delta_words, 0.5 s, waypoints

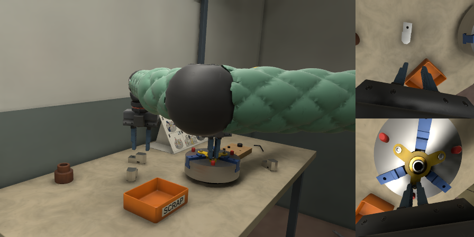R 145 345 1019, 0 100 1, 96 0 27, 11. L -109 300 941, 0 100 0, 99 0 -11, 35. Base. Camera 451, 1 21 98, 100 -5 0

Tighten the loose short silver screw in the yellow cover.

R right 1 down 1 cw 63 close 11 L right 0
